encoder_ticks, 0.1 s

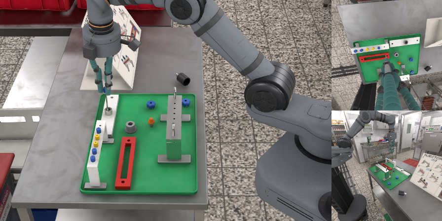R joints -11 -8 40 64 -25 86 -81, 652 184 238, 6 2 -100, 97 -24 5, 13. Torso joints 861. Camera -260 906 1090, 53 -56 -63, -74 -67 -3
1919,1956,2503,2778,1760,3028,1121,13,861

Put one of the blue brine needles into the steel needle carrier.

1948,1933,2391,2969,1790,2944,1131,8,861
